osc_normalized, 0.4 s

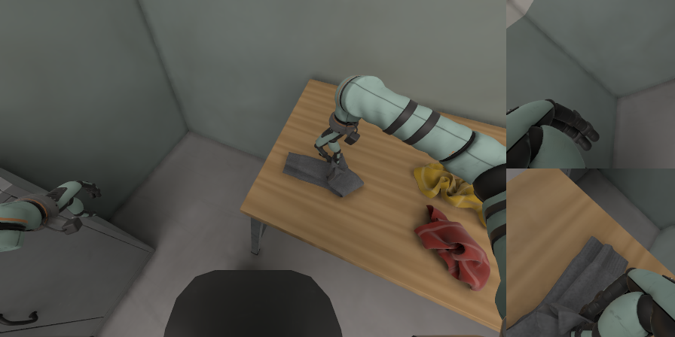R 468 -229 87, -31 -48 -82, 45 69 -57, 0, tips 13 29 106, 18 41 105, 5 42 104. L 334 395 92, 9 1 -100, -97 -23 -9, 34, tips 13 -16 104, 18 -63 105, 3 -62 105. Base. Head 0 48. Camera 146 1 535, 55 0 -84, 0 -100 0

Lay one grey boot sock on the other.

[0.116, 0.169, -0.225, -0.134, 0.074, 0.189, 1.00, 0.000, 0.000, 0.000, 0.000, 0.000, 0.000, 0.000, 0.000, 0.000, -0.001, 0.003, -0.001, 0.000, 0.000, 0.000, 0.16, 0.000, 0.000, 0.000, 0.000, 0.000, 0.000, 0.000, 0.000, 0.000, 0.000, 0.000, 0.000, 0.000, 0.000]
